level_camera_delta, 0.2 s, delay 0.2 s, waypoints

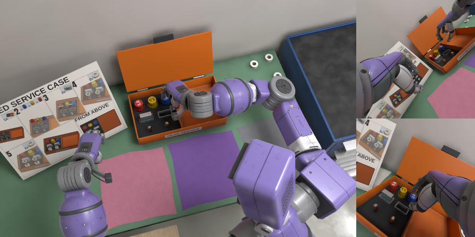R -63 1176 602, -27 96 6, -41 -17 90, 32, tips 14 23 124, 24 70 125, 6 70 125, -10 40 65. L -273 1097 391, 1 98 18, -1 18 -98, 37, tips 15 -20 124, 21 -73 126, 4 -73 125, -12 -73 121. Base. Camera 1300, -2 91 41, 100 3 0

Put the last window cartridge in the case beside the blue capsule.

R577498518503476492499t500500500i500500500m500500500r500500500 L500500500500500500501t500500500 B500500500
